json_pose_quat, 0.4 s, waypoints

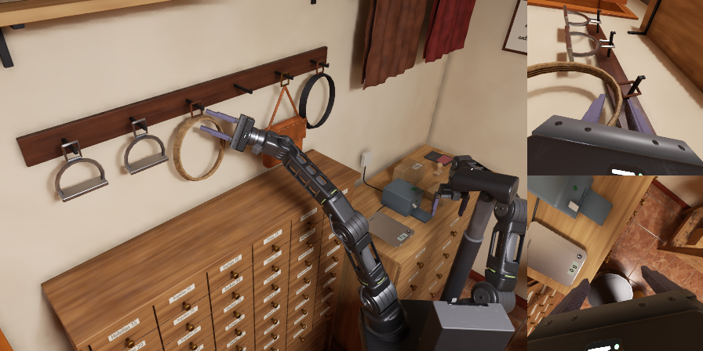R 549 -198 1068, 0 0 -100, 0 -100 0, 110. L 239 789 1656, -3 93 37, 31 -35 89, 44. Camera -914 543 2225, 83 5 -56, 5 -100 0
{"right": {"position": [0.549, -0.198, 1.068], "rotation": [0.000, 1.000, 0.000, -0.001], "gripper": 0.110}, "left": {"position": [0.239, 0.789, 1.656], "rotation": [0.136, -0.077, -0.555, -0.817], "gripper": 0.044}}

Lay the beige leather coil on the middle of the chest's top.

{"right": {"rotation": [0.000, 1.000, 0.000, 0.000]}, "left": {"position": [0.239, 0.789, 1.655], "rotation": [0.135, -0.076, -0.556, -0.817], "gripper": 0.001}}
